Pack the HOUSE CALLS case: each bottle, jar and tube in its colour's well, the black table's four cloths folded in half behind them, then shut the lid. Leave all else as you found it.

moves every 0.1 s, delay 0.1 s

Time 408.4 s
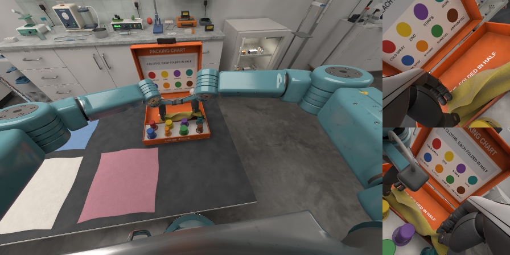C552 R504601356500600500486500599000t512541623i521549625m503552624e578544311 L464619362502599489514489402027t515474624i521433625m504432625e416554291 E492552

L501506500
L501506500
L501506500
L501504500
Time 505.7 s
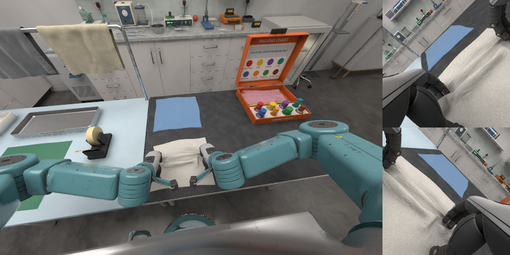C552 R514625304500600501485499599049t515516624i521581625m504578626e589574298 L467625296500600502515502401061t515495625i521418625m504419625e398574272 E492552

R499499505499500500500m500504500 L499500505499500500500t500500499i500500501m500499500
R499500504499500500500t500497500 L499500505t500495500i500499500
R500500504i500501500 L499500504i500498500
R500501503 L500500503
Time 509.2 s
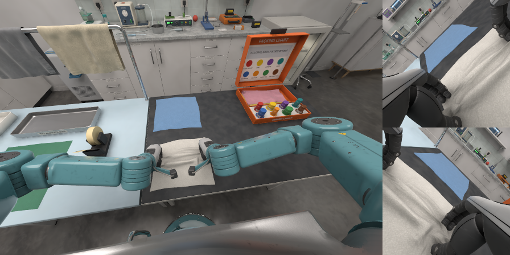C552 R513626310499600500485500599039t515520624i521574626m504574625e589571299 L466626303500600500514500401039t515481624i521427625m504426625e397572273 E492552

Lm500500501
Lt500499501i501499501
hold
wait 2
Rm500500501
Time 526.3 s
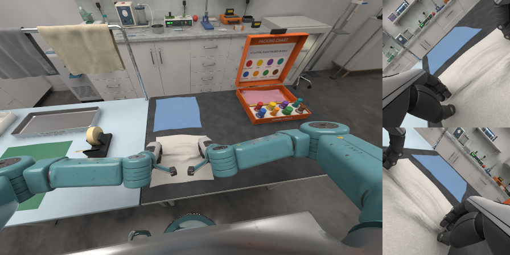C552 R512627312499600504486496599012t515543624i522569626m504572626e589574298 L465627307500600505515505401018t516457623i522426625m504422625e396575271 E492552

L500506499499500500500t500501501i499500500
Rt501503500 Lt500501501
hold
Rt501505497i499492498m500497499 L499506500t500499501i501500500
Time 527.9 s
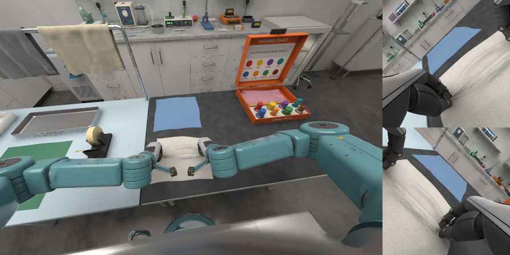C552 R512627312499600504486496599000t515550623i525561625m503562624e589574298 L466627307500600505515505401000t516445620i521432624m504431623e396575271 E492552

Ri495479492 Li499516496
hold
Lt503481490
hold
Li499517495
L499504500t502481489
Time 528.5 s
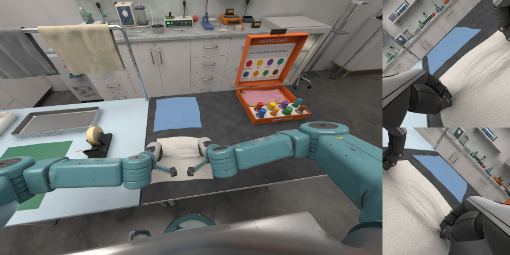C552 R512627312499600504485496599000t513550623i521562625m503562624e589574298 L466627307500600505514505401000t516443621i521431625m504432623e396575271 E492552

L499503501i499518495
L499502502
L498502503
L498502504
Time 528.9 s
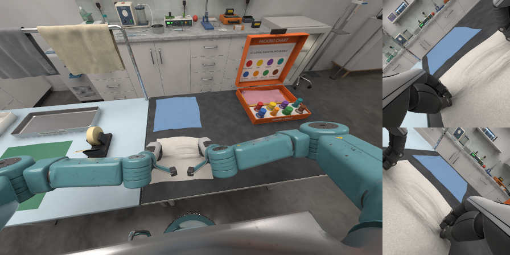C552 R512627312499600504485496599000t513550623i521562625m503562624e589574298 L466626307500600504514504401000t516443621i521431625m504432623e397575271 E492552

L499502504
L499502504
L499501504
hold
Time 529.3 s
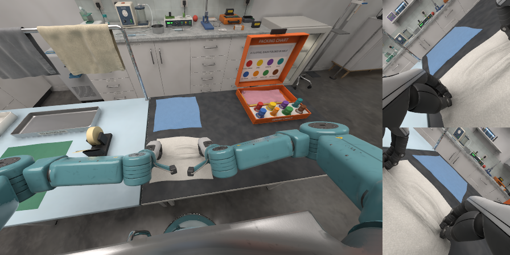C552 R512627312499600504485496599000t513550623i521562625m503562624e589574298 L465627308500600504514504401000t516443621i521431625m504432623e396575271 E492552

Lm500503500
L499502501
Lm500503499
Lm500503499
hold
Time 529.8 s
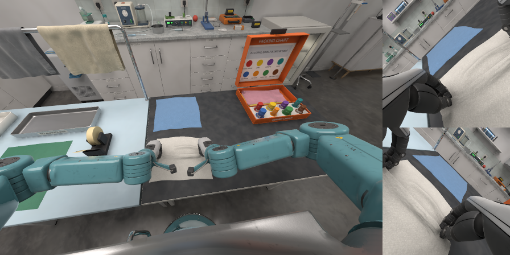C552 R512627312499600504485496599000t513550623i521562625m503562624e589574298 L465627309500600504514504401000t516443621i521431625m504432624e396574271 E492552

hold
R503504501 L500500500
R503503501 L500499500
R503500502 L500497501499500500500
R503497502498501499500 L500494501
R502494503 L500491501499500500500m500503499
R501491503498500499500i499478491 L500490500499500500500
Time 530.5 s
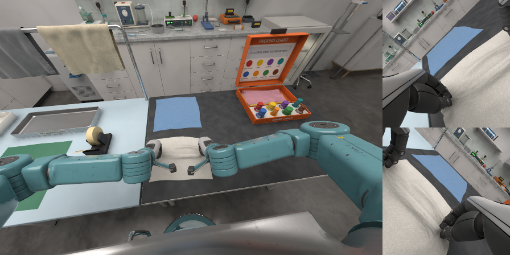C552 R512626312500600503486497599000t513550623i521562626m503562624e589574297 L465625309500600503514503401000t516443621i521431625m504433623e396574271 E492552

R501489503 L500490500498500500500t503481489
R500489504499500499500 L500490500
R500491504499500500500 L500491500499500500500
R500493503498500500500 L500493500499500500500
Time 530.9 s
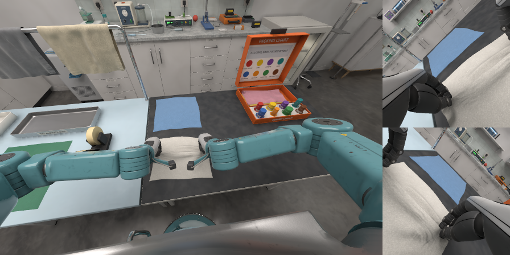C552 R512622313501600501486499599000t513550623i522562626m503562624e589572299 L465621309500600501514501401000t516443621i521430625m504433623e396572272 E492552

R500495502 L500495500
R500498502 L500497500499500500500i499519494
R500499501
hold
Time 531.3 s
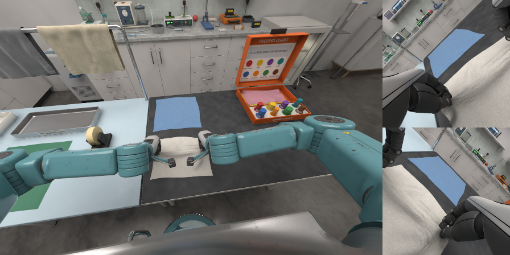C552 R512620314500600499486501599000t513550623i522562626m503562624e589570299 L465619308500600500514500401000t516443621i521430625m504433623e396571273 E492552

hold
hold
R500499500 L500498500
R500496501 L500496500
R499491502 L501492499
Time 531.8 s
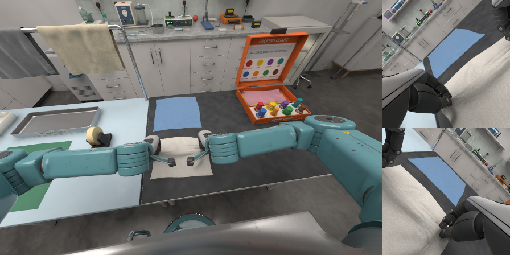C552 R512619314501600499486501599000t513550623i522562626m503562624e589570300 L465618308500600500514500401000t516443621i521431625m504433623e396571273 E492552

R499487503 L501488499
R499481503501500500500e498489506 L501483499500499500500
R499477503e498487507 L500479499
R499475502e498488507 L500477499
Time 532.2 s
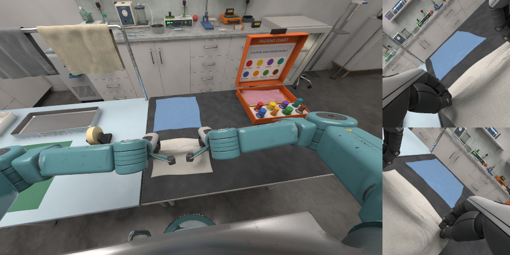C552 R512614315501600500486500599000t513550623i522561626m503562624e588568301 L466613308500600500515500401000t516443621i521431625m504433623e397570274 E492552

R500475501e498488506 L500475500e500487508
R500475501 L500475500500500500500e500486508
R500474501 L500474500e500485508
R499474501 L500475500e500481509
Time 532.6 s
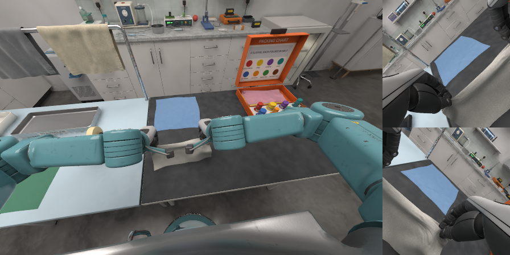C552 R512603316500600500486500599000t513550623i522561626m503562624e587562304 L466603308500600500515500401000t516443621i521431625m504433623e397564277 E492552

R499475502 L500474501e499475510
R500476502e498481507 L500475501e499471509
R500475502e499474507 L500475502e499470508
R499475503e500470507 L500475503e498470506
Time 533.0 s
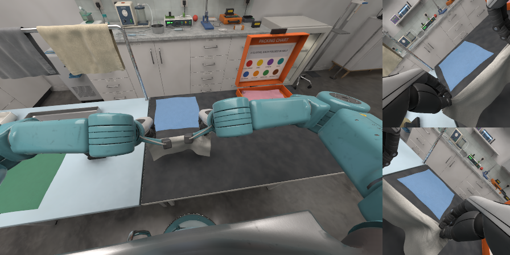C552 R512592317500600500485500599000t513550623i522561626m503562624e586556306 L466592308500600500515500401000t516443621i521431625m504433623e397555281 E492552

R499476504e500470505 L499476504e498470504
R499479505e501471503 L499479505e497471503
R500484504e502475502 L499484505e498474501
R500489503e502484501 L500489503e498484500
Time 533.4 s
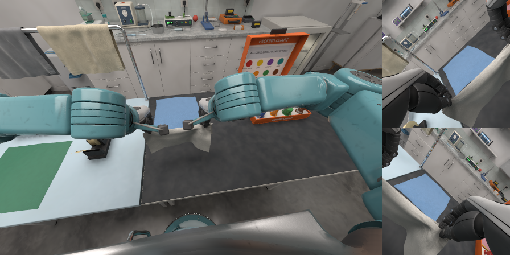C552 R511582318500600500486500599000t513550623i522561626m503562624e586544309 L465582310500600500515500401000t516443621i521431625m504433623e396542283 E492552

R500493502 L500493502
hold
hold
L500500500
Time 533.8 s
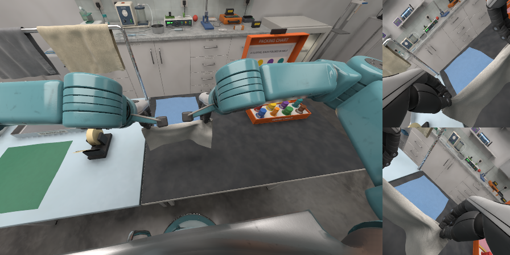C552 R511579319500600500486500599000t513550623i522561626m503562624e586539309 L465579311500600500515500401000t516443621i521431625m504433623e396538283 E492552

hold
hold
hold
hold
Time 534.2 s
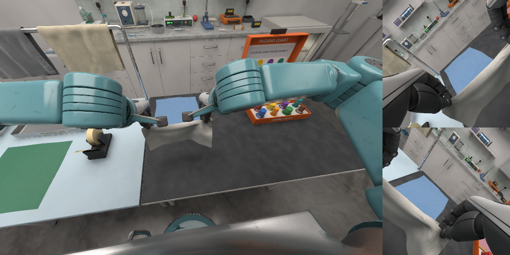C552 R511579319500600500486500599000t513550623i522561626m503562624e586539309 L465579311500600500515500401000t516443621i521431625m504433623e396538283 E492552

hold
hold
hold
hold
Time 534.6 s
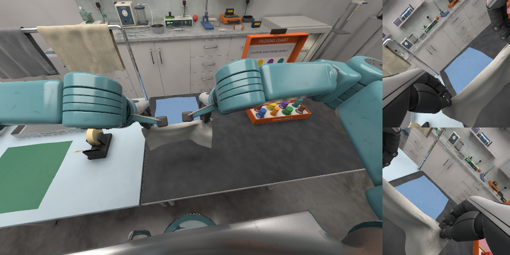C552 R511579319501600500486500599000t513550623i522561626m503562624e586539309 L465579311500600500515500401000t516443621i521431625m504433623e396538283 E492552

hold
hold
hold
hold
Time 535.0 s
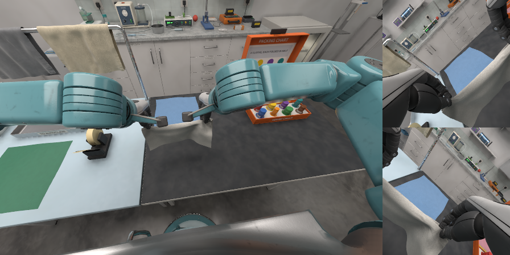C552 R511579319501600500486500599000t513550623i522561626m503562624e586539309 L465579311500600500515500401000t516443621i521431625m504433623e396538283 E492552

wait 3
B500497500
B501491500
B502483500
B502474500
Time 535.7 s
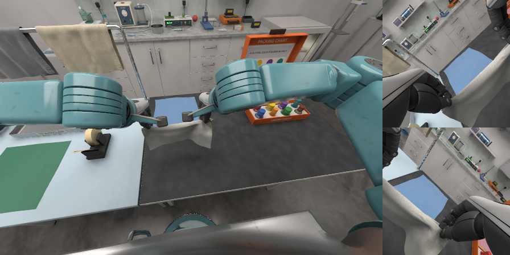C552 R511579319501600500486500599000t513550623i522561626m503562624e586539309 L466579311500600500515500401000t516443621i521431625m504433623e396538283 E492552

L501500500 B503467500
B504460501
B504454501
B505449500
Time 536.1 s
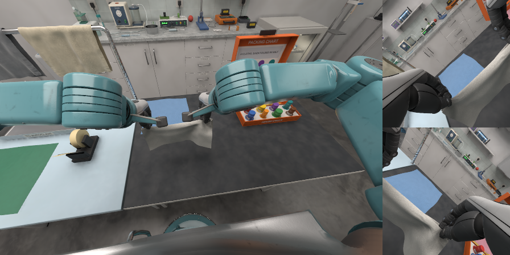C552 R511579319501600500486500599000t513550623i522561626m503562624e584539308 L465579311500600500515500401000t516443621i521431625m504433623e394538283 E492552

B505444500
B506439500
B506435501
B506433501
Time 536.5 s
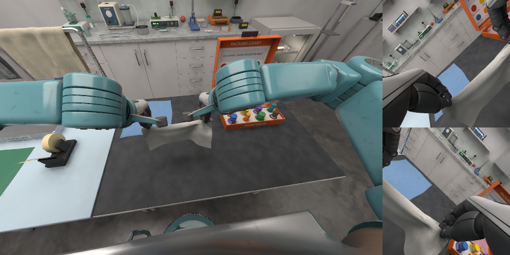C552 R511579319501600500486500599000t513550623i522561626m503562624e583539308 L465579311500600500515500401000t516443621i521431625m504433623e393538282 E492552

B506431501
B507430500
B507430500
B506431500
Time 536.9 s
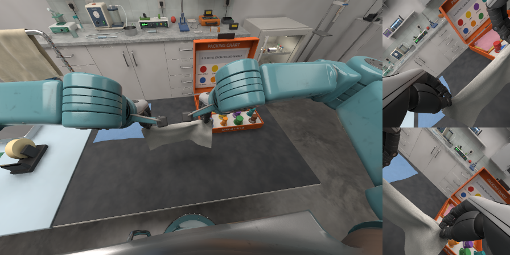C552 R511579319501600500486500599000t513550623i522561626m503562624e582539308 L465579311500600500515500401000t516443621i521431625m504433623e392538282 E492552

B506433501
B506435501
B506439500
B505443500
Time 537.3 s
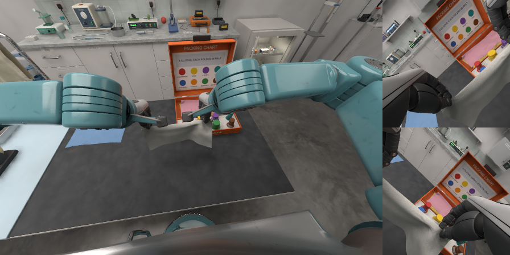C552 R511579319500600500486500599000t513550623i522561626m503562624e583539308 L465579311500600500515500401000t516443621i521431625m504433623e393538282 E492552

B505448501
B504453501
B504460500
B503467500
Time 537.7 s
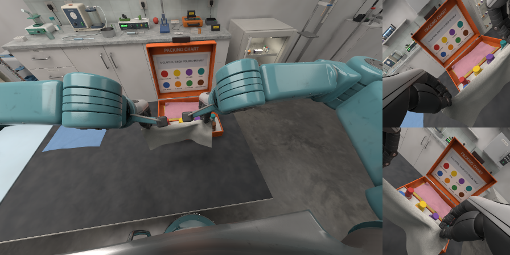C552 R511579319500600500486500599000t513550623i522561626m503562624e584539308 L465579311500600500515500401000t516443621i521431625m504433623e394538282 E492552

B503474500
B502481500
B501489500
hold
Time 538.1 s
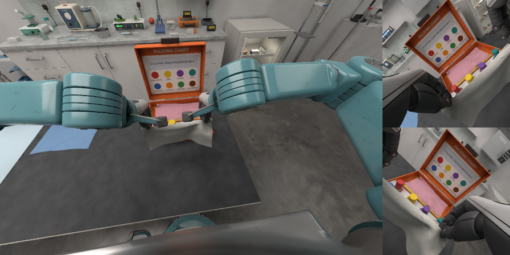C552 R511579319500600500486500599000t513550623i522561626m503562624e585539309 L465579311500600500515500401000t516443621i521431625m504433623e395538283 E492552

hold
hold
hold
hold
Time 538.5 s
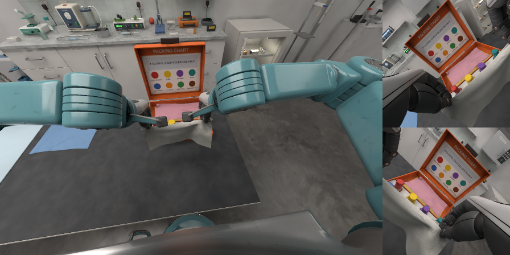C552 R511579319501600500486500599000t513550623i522561626m503562624e586539309 L465579311500600500515500401000t516443621i521431625m504433623e396538283 E492552

hold
hold
R500500503 L500499503
R500499506 L500499507
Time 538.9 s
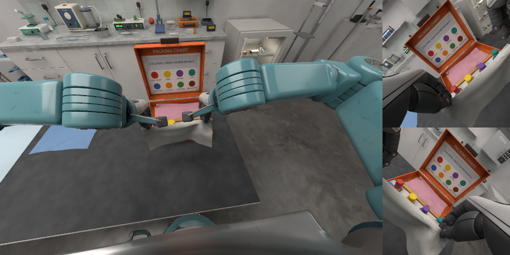C552 R511579319501600500486500599000t513550623i522561626m503562624e586539309 L465579311500600500515500401000t516443621i521431625m504433623e396538283 E492552

R499498512 L499498513
R498496518 L498497519
R497496526 L497496526500501500500
R497495532 L497496532
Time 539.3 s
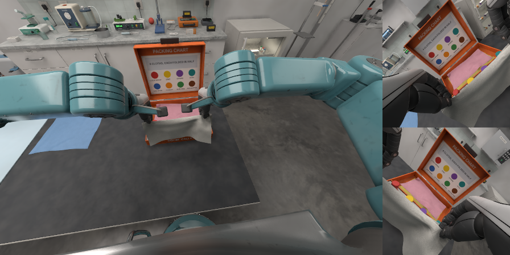C552 R511578325501600500486500599000t513550623i522561626m503562624e587539309 L465578317500600500515500401000t516443621i521431625m504433623e396537283 E492552

R496496534500501501500 L496497535
R496497534 L496497535
R496498534e495497502 L495498535e504497503
R496499535e493496503 L495499535e505497503
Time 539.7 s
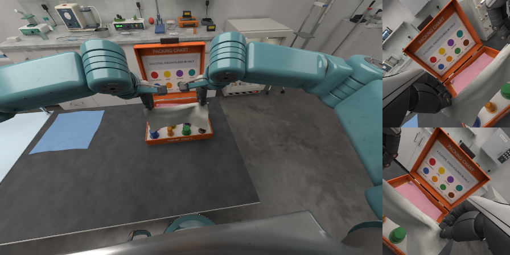C552 R509577340500600499487501599000t513550623i522561626m503562624e585539309 L463576332500600499514499401000t516443621i521431625m504433623e397537284 E492552

R495499536 L495499535e506499504
R495499536 L495499535e508500505
R495500535 L495500535e510500506
R495501533 L495501534e510500506
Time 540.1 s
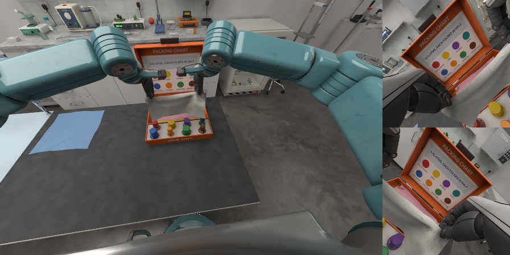C552 R507576355500600499487501599000t513550623i522561626m503562624e581538311 L461576347500600499514499401000t516443621i521431625m504433623e400537286 E492552

R496506534 L495506534
R496513534 L496512534
R497521524 L497520524
R498525511 L499525511
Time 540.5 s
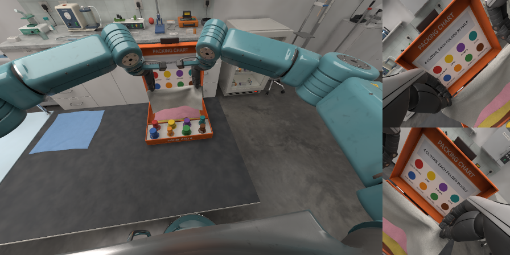C552 R505580369500600499487501599000t513550623i522561626m503562624e575539312 L459580361500600499514499401000t516443621i521431625m504433623e406538289 E492552

R500525500 L500525500
R500522495 L501523495
R501517494 L501517495
R501511496 L501511495
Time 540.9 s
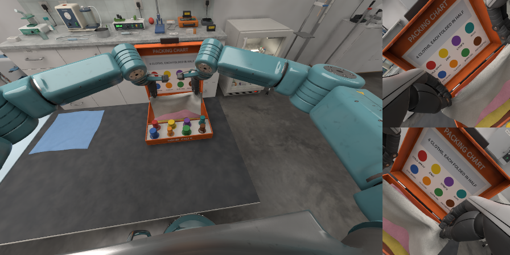C552 R505590369500600500486500599000t513550623i522561626m503562624e574544312 L459590361500600500514500401000t516443621i521431625m504433623e407543289 E492552

R500505497 L500505497
hold
R500500500
hold
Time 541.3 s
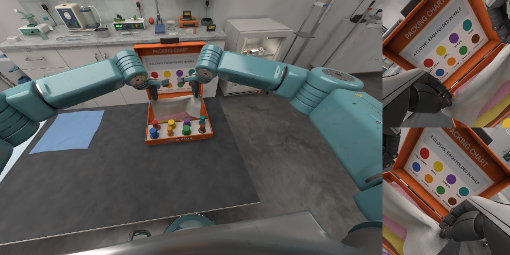C552 R505592368500600500487500599000t513550623i522561626m503562624e575546312 L459592360500600500514500401000t516443621i521431625m504433623e406545289 E492552

hold
hold
hold
hold
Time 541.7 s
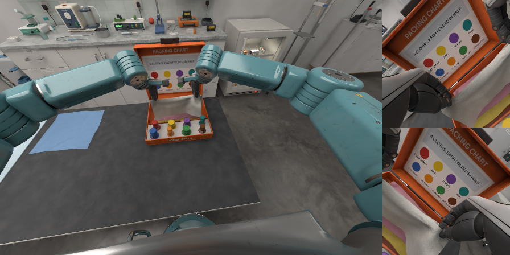C552 R505592368500600500487500599000t513550623i522561626m503562624e575546312 L459592360500600500514500401000t516443621i521431625m504433623e406545289 E492552

hold
hold
hold
hold
